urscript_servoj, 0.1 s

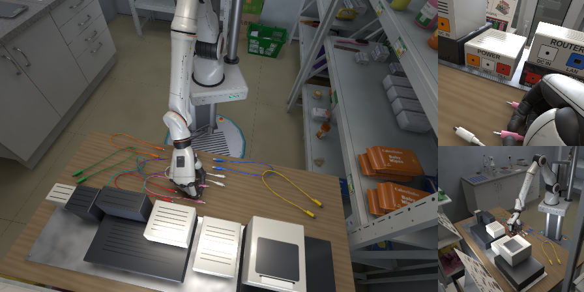R joints 27 27 125 113 26 -115, 611 -141 -2, 18 36 -92, 90 -43 1, 0, tips 25 51 154, 26 80 157, 8 61 105, -14 57 94, -30 55 85. Torso joints 507. Base. Camera 963 -202 810, -54 18 -82, 23 97 5
servoj([0.4730, 0.4778, 2.1788, 1.9637, 0.4584, -1.9991])
rq_move(255)
set_thumb([0.025, 0.051, 0.154])
set_index([0.026, 0.080, 0.157])
set_middle([0.008, 0.061, 0.105])
set_ring([-0.014, 0.057, 0.094])
set_little([-0.030, 0.055, 0.085])
set_torso([0.507])
set_base([0.000, 0.000, 0.0000])

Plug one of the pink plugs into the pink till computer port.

servoj([0.4733, 0.4796, 2.1796, 1.9675, 0.4595, -2.0055])
set_thumb([0.024, 0.051, 0.154])
set_index([0.026, 0.079, 0.156])
set_middle([0.008, 0.062, 0.105])
set_ring([-0.014, 0.057, 0.093])
